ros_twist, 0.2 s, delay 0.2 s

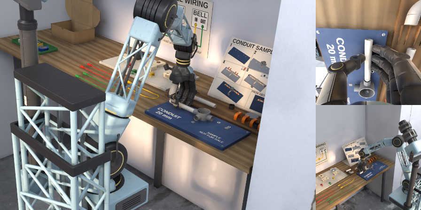R 646 179 41, 0 1 -100, 100 1 0, 15, tips 0 -20 176, 30 17 178, 0 18 178, -30 19 178. Base. Camera -760 -1022 896, 66 62 -43, 71 -71 5

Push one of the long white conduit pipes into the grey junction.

twist: {linear: {x: 0.000, y: -0.022, z: -0.001}, angular: {x: 0.00, y: 0.00, z: 0.00}}
gripper: {position: 0.000}
thumb: {thumb_x: 0.000, thumb_y: 0.000, thumb_z: 0.000}
index: {index_x: 0.000, index_y: 0.000, index_z: 0.000}
middle: {middle_x: 0.000, middle_y: 0.000, middle_z: 0.000}
ring: {ring_x: 0.000, ring_y: 0.000, ring_z: 0.000}
cmd_vel: {linear: {x: 0.000, y: 0.000}, angular: {z: 0.00}}
